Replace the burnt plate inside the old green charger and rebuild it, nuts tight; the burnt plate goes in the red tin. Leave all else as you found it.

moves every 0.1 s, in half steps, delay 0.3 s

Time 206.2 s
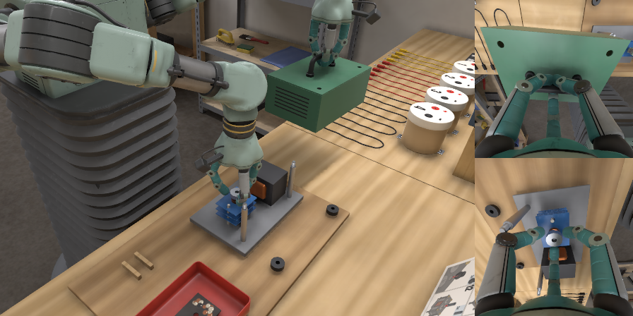C537 R503632399500600500457500590035t500475646i522513646m478513646e444544371 L552584459500600500484500401000t500504646i505495646m495496647e532537526

R497498499499358498500
R497496499501360497500
R496496500502360499500
R496496500500360500500
R496498500500358500500
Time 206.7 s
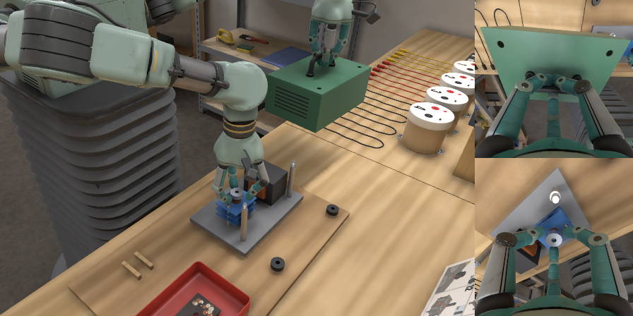C537 R503632399500600500402500518035t500475646i522513647m478513647e444545371 L552584459500600500484500401000t500504646i505495646m495496647e532537526

R498498501499358498500
R498498501500358500500
R496498500500360500500
R496498500500360500500
R496496500500360500500
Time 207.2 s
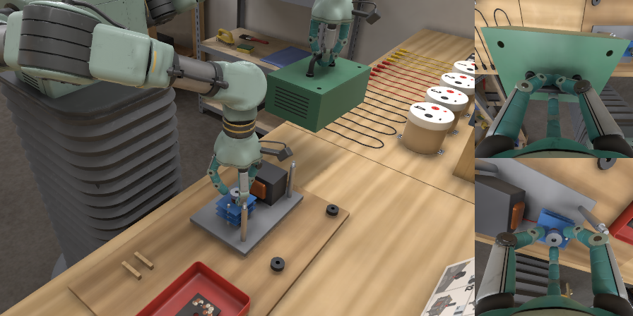C537 R503632399500600500443500418035t500475646i522513647m478513647e444545370 L552584459500600500484500401000t500504646i505495646m495496647e532537526

R497496499500358500500t500504500i496497500m504498500
R497496499500358500500i495497500m505497500
R497498499500366500500t500504500i495497500
R496498500500404500500t500504501i495497500m505497500
Rt500504501i495497500m505497500
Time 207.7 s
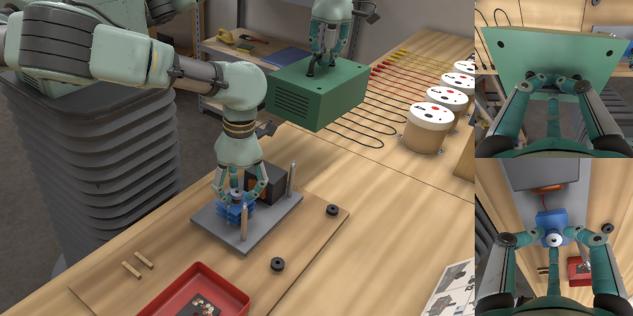C537 R503632399500600500532500405034t500475646i521513647m478513647e444545370 L552584459500600500484500401000t500504646i505495646m495496647e532537526

R496498500500506500500t500501499i498499499m501499499
R497498499500548500500t500507496i490494495m510495495e505502504
R497498499500588500500t500514493i482489489m518490490
R497496499500616500500t500519491i476487485m523487486
R496496500499634498500t500513494i482492490m515490491
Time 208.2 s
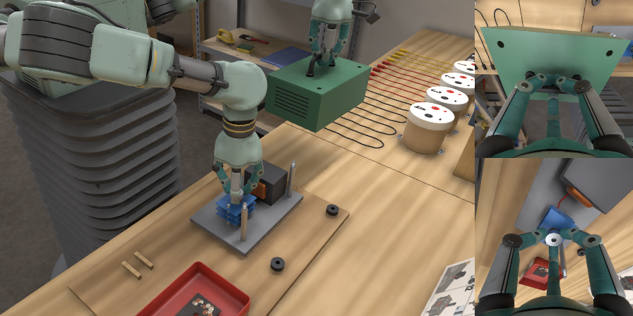C537 R503632399500600500581500441024t500479648i517510648m483510648e444545370 L552584459500600500484500401000t500504646i505495646m495496647e532537526

R496496500499640498500i481493490m516489491
R496496500499640498500t500514493i479492488m518488489
R496496500502640499500t500516492i477491486m520486487e504502503
R496496500502642499500t500517491i476490485m521486486
R496496500500642500500
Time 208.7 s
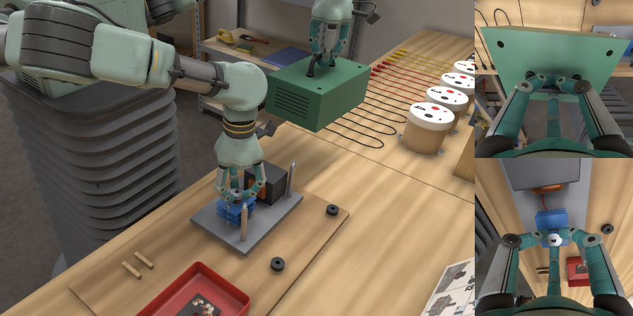C537 R503632399500600500503500400021t500481646i516507647m485510646e444545370 L552584459500600500484500401000t500504646i505495646m495496647e532537526

R496496502500642500500i476491486
R496496502500640500500
R496496502500642500500
R496496502500642500500
R496496502500642500500
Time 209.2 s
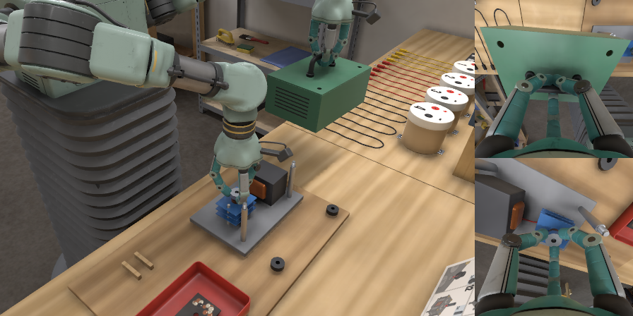C537 R503632399500600500415500447020t500482646i516508646m485510646e444544371 L552584459500600500484500401000t500504646i505495646m495496647e532537526

R496496502500640500500t500516492i475491486m521485486
R496496502500640500500
R496496502500640500500
R498496501500642500500
R498496501500642500500e506500506
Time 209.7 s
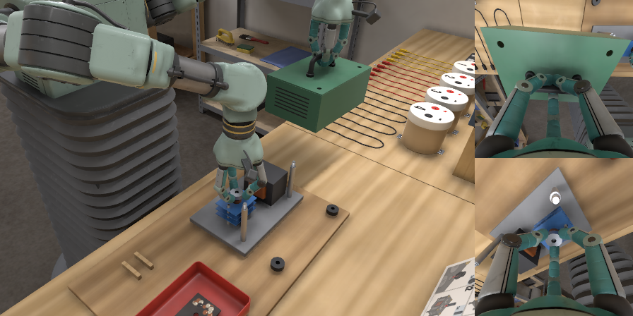C537 R503632399500600500412500547020t500482646i516508646m485510646e444545370 L552584459500600500484500401000t500504646i505495646m495496647e532537526

R498496501500642500500i475492485m520484486
R498496501499642498500
R498496501500642500500i473495485
R497496499500642500500i473497486m518481486
R497496499500642500500i472499486
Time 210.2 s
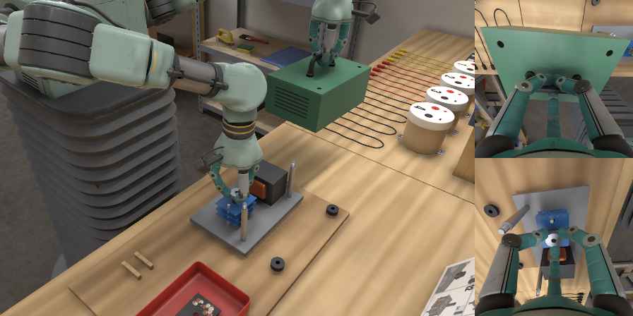C537 R503632399500600500485500599020t500482646i517506646m486511646e444544371 L552584459500600500484500401000t500504646i505495646m495496647e532537526

R498496501500634500500i471501486m516477486
R500494500500596500500i470502486m514475486
R499496498499552498500i473501486m512473486
R500496491499520498500i478498489m512472486
hold
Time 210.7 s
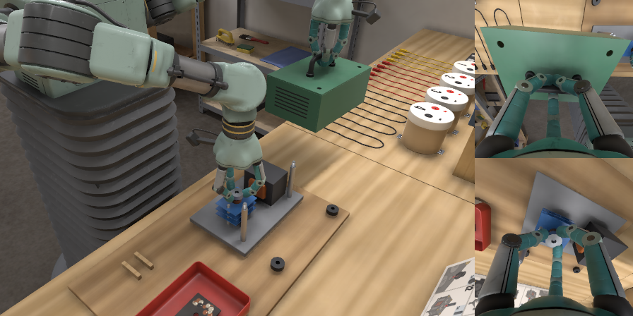C537 R503633400500600500582500557019t500481646i513507645m489515646e445544371 L552584459500600500484500401000t500504646i505495646m495496647e532537526

Rt501518491i479500490m511470486
hold
hold
R500494491499498498500t500509496i490498496m509487493 L495494498
R500494491499492498500t500499500i500499500m501500500 L493494495
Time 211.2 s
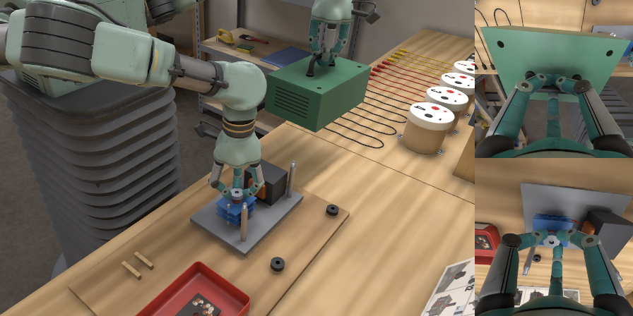C537 R503633400500600501589500545018t500481646i512506645m489515646e445545371 L552584459500600500484500401000t500504646i505495646m495496647e532537525

R498492492499482498500t500498500i501501500m499501500 L486494487
R498484492499474498500t500498500i501502499m497500500 L480494479
R497450495500464500500t500497500i501503499m495501500 L471494468
R495416491500460500500t500494500i505505499m492501500 L462494459
R487406471500458500500t500495500i506505500m491499501 L451494447
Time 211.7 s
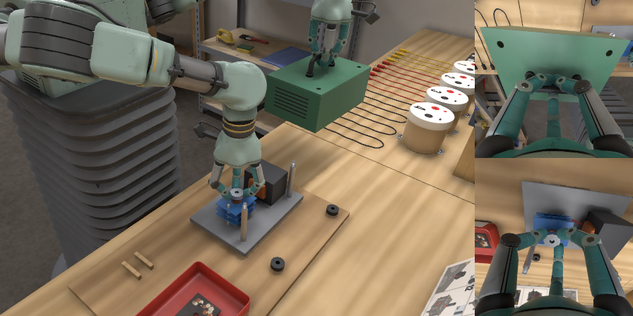C537 R503632399500600500587500550023t500479646i516507646m489517646e444544370 L551584458500600500484500401000t500504646i505495646m495496647e532537524

R474424443500458500500i506504501m493497501 L440494435
R465454414500460500500m495497501 L432496421500498500500
R459474395500462500500 L427498410500496500500
R457488382500464500500 L424498405500494500500
R456490380498464501500m499499500 L424498405498494501500
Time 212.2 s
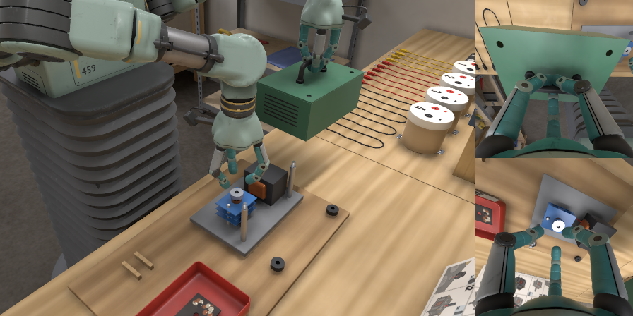C537 R501617393500600500568500573036t500473646i522513646m479515646e437535367 L542584447500600500484500401000t500504646i505495646m495496647e532536514

R456490383497464499500 L425496406498494501500
R456490385497464499500 L426496408498494501500
R456490385500466500500 L424498409500494500500
R458490388500460500500 L426498408500494500500
R467494422500430500500 L434500420
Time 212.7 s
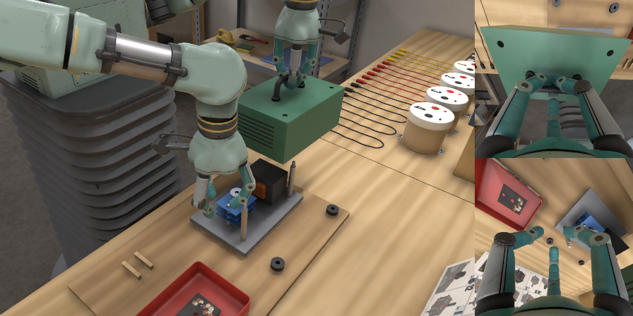C537 R493615368500600500546500589037t500473646i523513646m477513647e424535357 L527585427500600500488500401000t500504646i505495646m495496647e530535495

R482496462500396500500 L444506434
R494498492498370501500 L461516457
R500496504498362501500 L473528476
R501496506497360499500 L488542490
R500496504499360498500 L492556498e513552486
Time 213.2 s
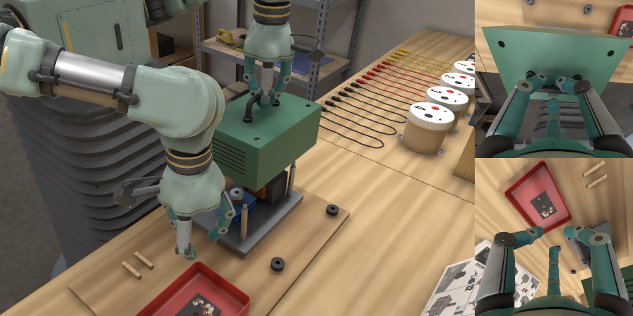C537 R486614350500600501499499600037t500473646i523513646m477513647e417537353 L513586409500600500491500400000t500504646i505495646m495496647e524535477

R499496503499360498500 L498568501e516556491
R498498501500360500500 L498576501
R498498501500358500500 L499580503
R497496504500358500500 L497580504
R497496504500360500500e509500504 L497566504
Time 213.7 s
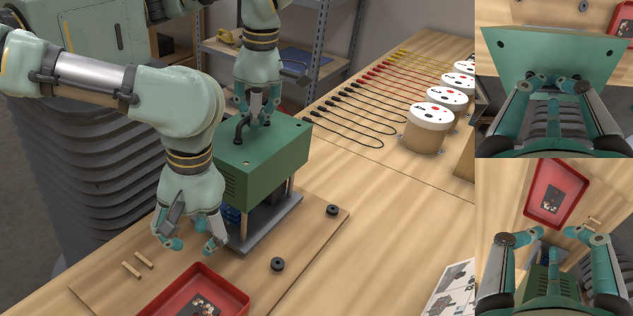C537 R486614351500600500419500559037t500473646i523513646m477513647e417537352 L511596406500600500491500400000t500504646i505495646m495496647e526542475

R497496504500368500500 L497548504
R499496503500406500500 L499526503
R499496503499450498500 L499514503
hold
R496498502
